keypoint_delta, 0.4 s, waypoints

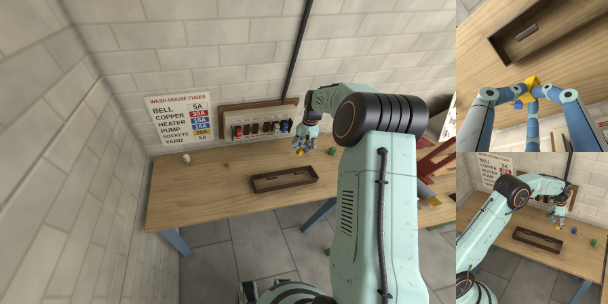R 355 576 544, 9 100 -3, -68 8 73, 13, tips 0 -17 145, 7 4 142, -14 11 145. Base. Head -3 48. Camera 1535, 0 75 67, 100 0 0

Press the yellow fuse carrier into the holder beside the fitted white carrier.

R452477491500502550471497517t500527483i478488481m528473473 B500500500
